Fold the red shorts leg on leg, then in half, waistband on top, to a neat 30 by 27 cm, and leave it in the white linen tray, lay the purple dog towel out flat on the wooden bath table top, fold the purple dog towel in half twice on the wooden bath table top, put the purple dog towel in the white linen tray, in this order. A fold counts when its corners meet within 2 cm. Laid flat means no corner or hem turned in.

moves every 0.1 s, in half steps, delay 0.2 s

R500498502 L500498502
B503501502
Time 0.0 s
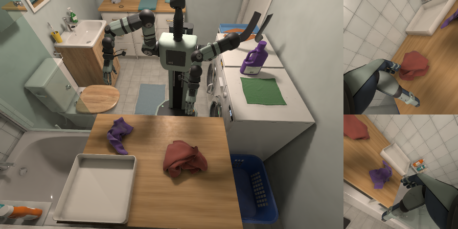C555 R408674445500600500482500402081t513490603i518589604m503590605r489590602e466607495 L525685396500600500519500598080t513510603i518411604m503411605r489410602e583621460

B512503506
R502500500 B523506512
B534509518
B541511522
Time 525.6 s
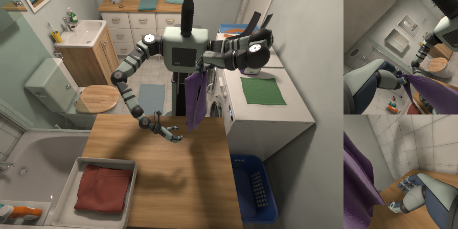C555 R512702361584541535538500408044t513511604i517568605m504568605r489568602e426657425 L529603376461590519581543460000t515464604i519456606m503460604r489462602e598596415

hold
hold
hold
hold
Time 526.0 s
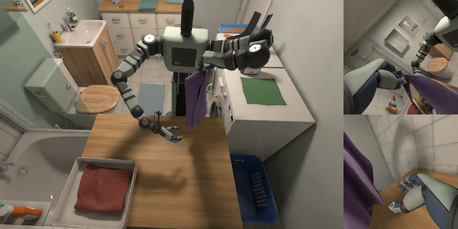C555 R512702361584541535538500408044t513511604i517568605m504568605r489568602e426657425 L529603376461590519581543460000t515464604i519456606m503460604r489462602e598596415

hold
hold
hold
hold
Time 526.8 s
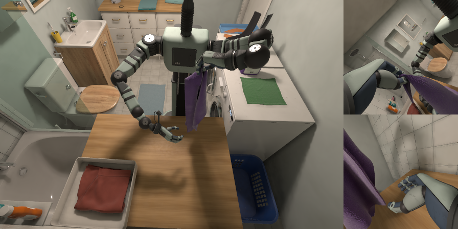C555 R512702361584541535538500408044t513511604i517568605m504568605r489568602e426657425 L529603376461590519581543460000t515464604i519456606m503460604r489462602e598596415

hold
hold
hold
hold
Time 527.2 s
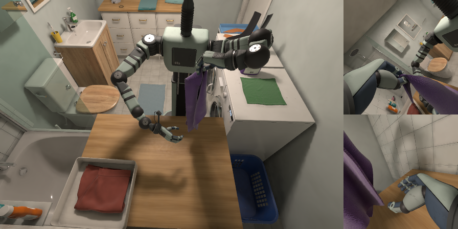C555 R512702361584541535538500408044t513511604i517568605m504568605r489568602e426657425 L529603376461590519581543460000t515464604i519456606m503460604r489462602e598596415

hold
hold
hold
hold
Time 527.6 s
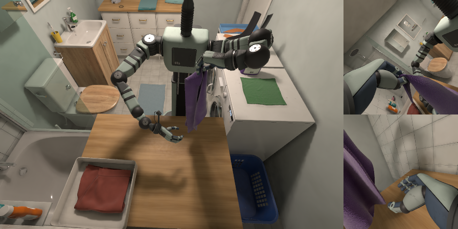C555 R512702361584541535538500408044t513511604i517568605m504568605r489568602e426657425 L529603376461590519581543460000t515464604i519456606m503460604r489462602e598596415

hold
R503500504
R511504506
R520508511
R529512516
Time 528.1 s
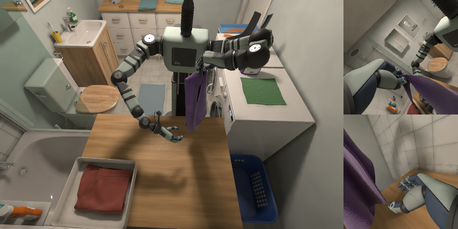C555 R513703362584541535538500408044t513511604i517568605m504568605r489568602e427657425 L529603376461590519581543460000t515464604i519456606m503460604r489462602e598596415

R535514517
R539516519
R539518519
R537516519
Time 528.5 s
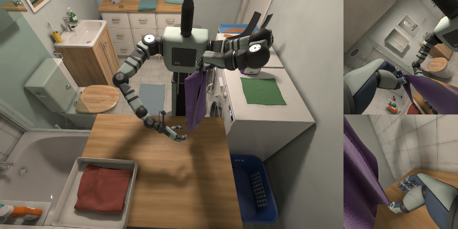C555 R519705364584541535538500408044t513511604i517568605m504568605r489568602e428659424 L529603376461590519581543460000t515464604i519456606m503460604r489462602e598596415

R535514517e520522495
R531514516
R524510513
hold
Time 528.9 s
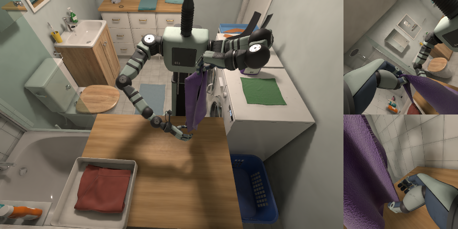C555 R528710368584541535538500408044t513511604i517568605m504568605r489568602e433663423 L529603376461590519581543460000t515464604i519456606m503460604r489462602e598596415

R503500504
hold
hold
hold
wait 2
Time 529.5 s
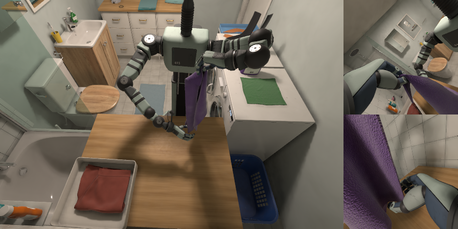C555 R529710369584541535538500408044t513511604i517568605m504568605r489568602e434664423 L529603376461590519581543460000t515464604i519456606m503460604r489462602e598596415

R498498502
hold
hold
hold
R503498504t500504500i500497500m500496500r500496500
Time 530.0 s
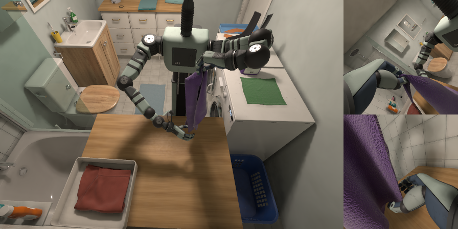C555 R529710369584541535538500408044t513511604i517568605m504568605r489568602e433664423 L529603376461590519581543460000t515464604i519456606m503460604r489462602e598596415

R507498505t500505500i500495500m500495500r500495500
Rt500505500m500495500r500495500
Rt500505500i500495500m500495500r500495500
Rt500504500i500495500m500495500r500494500
Rt500504500i500495500m500495500r500494500
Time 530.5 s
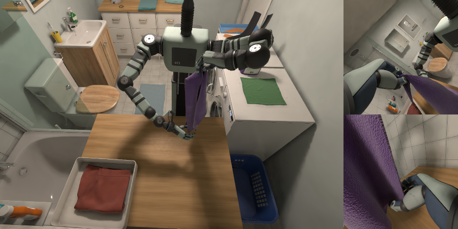C555 R530710369584541535538500408034t513516605i517563605m504562605r489563602e434664423 L529603376461590519581544460000t515464604i519456606m503460604r489462602e598596415

Rt500504500i500495500m500495500r500494500
Rt500504500i500495500m500495500r500494500
Rt500504500i500495500m500495500r500494500
Rt500505500i500495500m500495500r500494500
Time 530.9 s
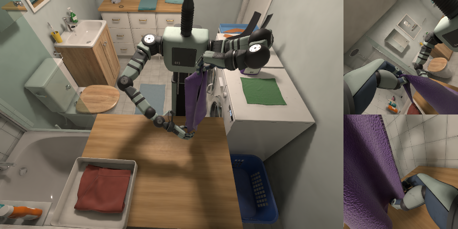C555 R530710369584541535538500408024t513520605i517557605m504557605r489556602e434664423 L529603376461590519581543460000t515464604i519456606m503460604r489462602e598596415

Rt500505500i500495500m500495500r500494500
Rt500505500i500495500m500495500r500494500
Rt500505500i500495500m500495500r500494500
Rt500505500i500495500m500495500r500494500
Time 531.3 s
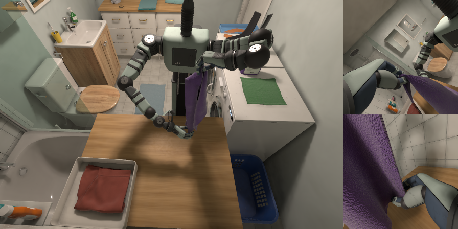C555 R530710369584541535538500408013t513526605i517551605m504551605r489549603e434664423 L529603376461590519581543460000t515464604i519456606m503460604r489462602e598596415

Rt500505500i500494500m500495500r500494499
Rt500505500i500494500m500494500r500494499
Rt499506500i500494499m500494500
Rt499507499i500493498m500494499
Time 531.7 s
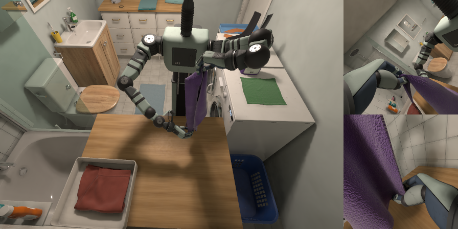C555 R530710369584541535538500408002t513530605i517546606m504545606r489542602e434664423 L529603376461590519581543460000t515464604i519456606m503460604r489462602e598596415

Rt500508499i500493498m500495499
Rt502521492i499487495m500494497
Rt505537480i497478489m501489493
Rt507547467i496471483m502485490
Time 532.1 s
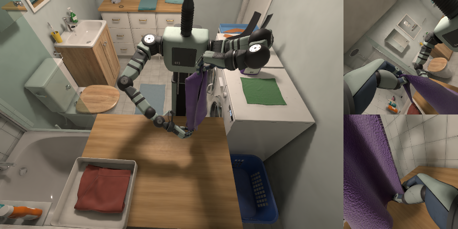C555 R530710369584541535538500408000t512531606i518544606m503541606r489538602e434664423 L529603376461590519581543460000t515464604i519456606m503460604r489462602e598596415

hold
Rt507545468
hold
hold
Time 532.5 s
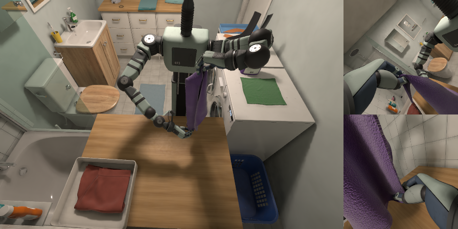C555 R530710369584541535538500408000t512534605i518543606m503540605r489538602e434664423 L529603376461590519581543460000t515464604i519456606m503460604r489462602e598596415

Rt508544469
hold
hold
hold
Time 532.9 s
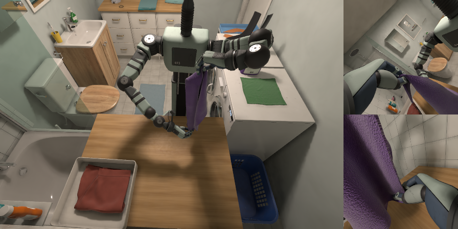C555 R530710369584541535538500408000t512534605i518543606m503540605r489538602e434664423 L529603376461590519581544460000t515464604i519456606m503460604r489462602e598596415

R493496505498500502500 L507496507
R483492509499502506500 L515494508500498502500
R473486512497504510500 L524492511500494502500
R466480517498504512500 L532490514500494502500
R460476518496504515500 L541490516501492504500
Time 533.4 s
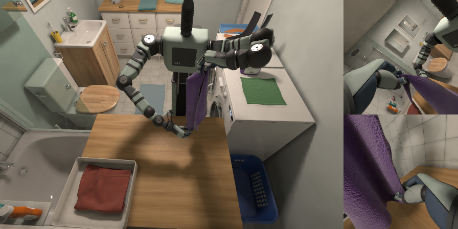C555 R527710370583544534537501407000t512534605i518543606m503540605r489538602e430661424 L532603376460590519581544461000t515464604i519456606m503460604r489462602e601596417

R454474519497506519500 L543494516501492504500
R454470519497506519500 L544498514501492504500
R454468519495506519500 L544500514501490504500
R456468518495506519500 L542500514501490504500
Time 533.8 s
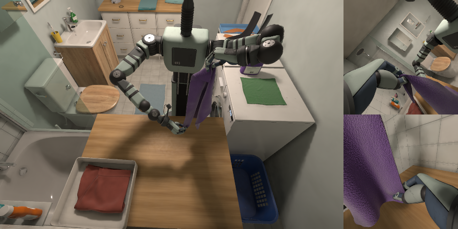C555 R518705373579555529533502406000t512534605i518543606m503540606r489538602e421652428 L540601379457588517582547466000t515464604i519456606m503460604r489462602e611598421

R456468520497506519500 L542500514501492504500
R456468520497506519500e473468524 L542504514501490504500
R456466518497506519500 L540510514501490504500
R456464518497506519500 L540512514501490504500
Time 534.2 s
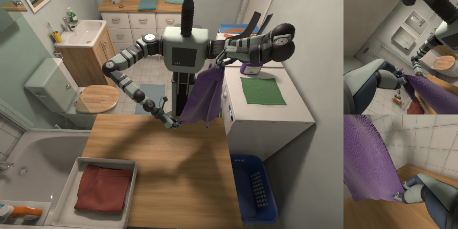C555 R508698377571566523528504404000t512534605i518543606m503540606r489538602e414643434 L550602381452587514582550473000t515464604i519456606m503460604r489462602e620602426

R458464520495506519500 L540514514501490504500
R458466520495506519500 L538520515501490504500
R460464520497506519500 L538524515501490504500
R460464520497508521500 L537530515500490502500
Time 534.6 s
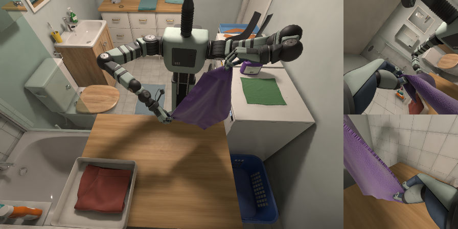C555 R499691380562576517522504403000t512534605i518543606m503540606r489538602e409635440 L559605383449585510583552480000t515464604i519456606m503460604r489462602e628608431

R463464522495508521500 L534534513500490502500
R463462522495506521500 L534538513501490504500
R465462521495506521500 L532542514501490504500
R469462521497508521500 L530546514501490504500
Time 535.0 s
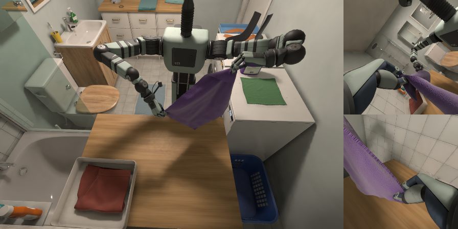C555 R490683384551585511516503401000t512534605i518543606m503540606r489538602e407627446 L567612386446584506583555486000t515464604i519456606m503460605r489462602e636616438

R471464520497508521500 L526546514501490504500
R475466520497506519500 L524548513503490504500
R477468520497506519500e503474506 L520550513503490504500
R478468517497506519500 L516550514501490504500
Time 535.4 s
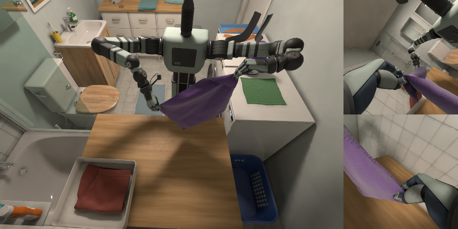C555 R483677388539592506511502401000t512534605i518543606m503540606r489538602e407621449 L573621388443582503582557492000t515464604i519456606m503459605r489462602e641624443

R482470517495506519500 L516550512501490504500
R484472518495506519500 L514552512501492504500
R486472518496506517500 L512554512500492502500
R488472518496506517500 L510554511500490502500
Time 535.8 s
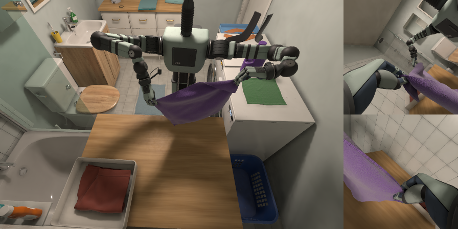C555 R478669392525597501505500400000t512534605i518543606m503540606r489538602e409612450 L578634390440580499580560500000t515464604i519456606m503459605r489462602e646636452

R490472518496506517500 L506552511501490504500
R492474517496506517500e527448506 L504552512501492504500
R494474517498506516500e532442512 L502552512500492502500
R496476515498506514500e532452512 L502548512500492502500e502518528
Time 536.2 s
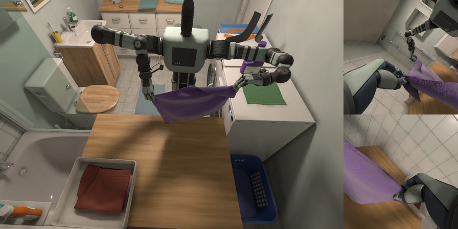C555 R476664395514599498501498400000t512534605i518543606m503540606r489538602e412606451 L580645392438578495578562505000t515464604i519456606m503459605r489462602e647642457

R496482515498504512500e528462510 L501542510500494502500e502512526
R495486511497504508500e522470509 L499530508500496502500
R497490507499504506500e517476506 L497518505
R497494505e510486503 L497510505500498500500
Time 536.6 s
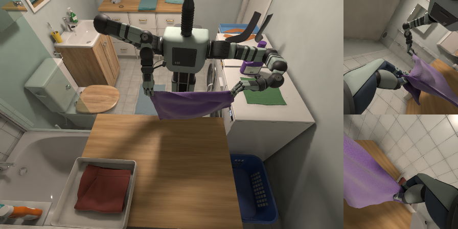C555 R475659398502600495497495400000t512535605i518543606m503541606r489538602e419594454 L580656394436577492576564509000t515464604i519456606m503459605r489462602e648648464

hold
hold
hold
hold
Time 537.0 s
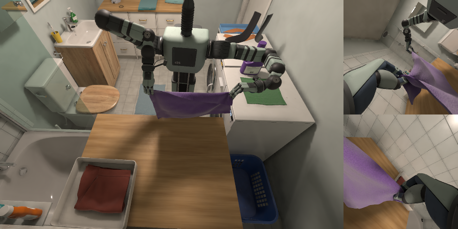C555 R475658398500600495496495400000t512535605i518543606m503541606r489538602e421592455 L580659394436576491576564510000t515464604i519456606m503459605r489462602e648648465

hold
hold
hold
hold
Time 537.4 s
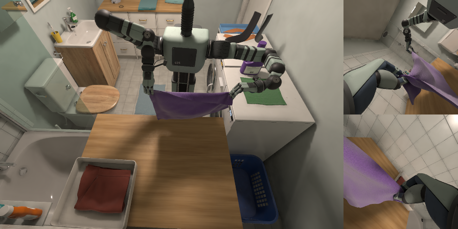C555 R475658398500600495496495400000t512535605i518543606m503541606r489538602e421592455 L580658394436577491576564510000t515464604i519456606m503459605r489462602e648648465

L496498501
hold
hold
hold
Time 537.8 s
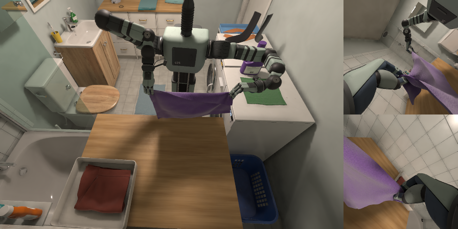C555 R475658398500600495496495400000t512535605i518543606m503541606r489538602e421592455 L580658394436577491576564510000t515464604i519456606m503459605r489462602e648648465

hold
hold
hold
hold
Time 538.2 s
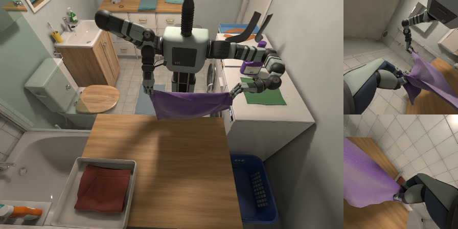C555 R475658398500600495496495400000t512535605i518543606m503541606r489538602e421592455 L580658394436577491576564510000t515464604i519456606m503459605r489462602e648648465

hold
hold
hold
hold
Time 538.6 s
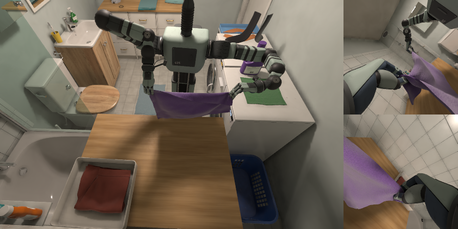C555 R475658398500600495496495400000t512535605i518543606m503541606r489538602e421592455 L580658394436577491576564510000t515464604i519456606m503459605r489462602e648648465

hold
hold
hold
hold
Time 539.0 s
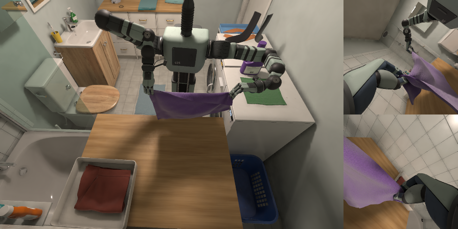C555 R475658398500600495496495400000t512535605i518543606m503541606r489538602e421592455 L580658394436577491576564510000t515464604i519456606m503459605r489462602e648648465

hold
hold
hold
hold
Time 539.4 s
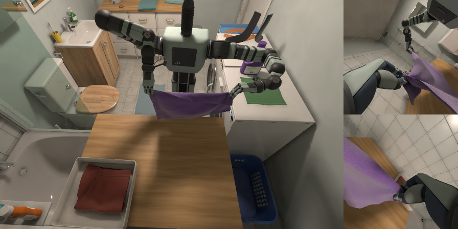C555 R475658398500600495496495400000t512535605i518543606m503541606r489538602e421592455 L580658394436577491576564510000t515464604i519456606m503459605r489462602e648648465

B498500500
B489498500
B474495500
B460493501
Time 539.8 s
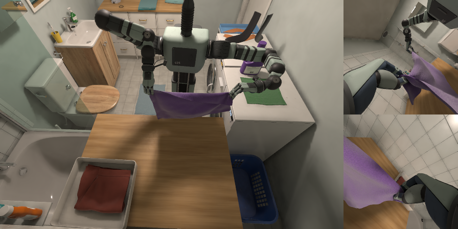C555 R475658398500600495496495400000t512535605i518543606m503541606r489538602e421592457 L580659394436577492576564510000t515464604i519456606m503459605r489462602e648648467

B451492501
B449492501
L499498504 B453492501
B464494501
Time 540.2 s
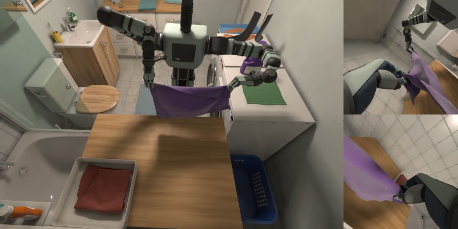C555 R474658418500600495496495400000t512535605i518543606m503541606r489538602e420592477 L579658414436576491576564510000t515464604i519456606m503459605r489462602e647648488

B479496500
hold
hold
hold
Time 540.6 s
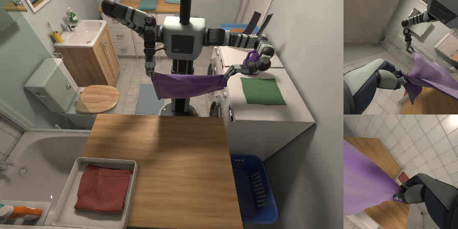C555 R474657432500600495496495400000t512535605i518543606m503541606r489538602e420592487 L579658429436576491576564510000t515464604i519456606m503459605r489462602e647648498

hold
hold
hold
hold
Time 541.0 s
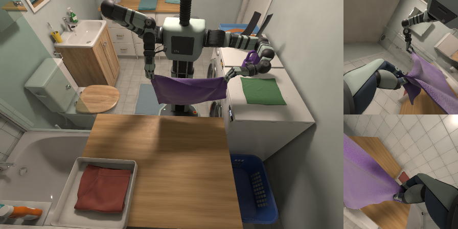C555 R474658429500600495496495400000t512535605i518543606m503541606r489538602e420592487 L579659426436577491576564511000t515464604i519456606m503459605r489462602e647648498

hold
hold
hold
hold
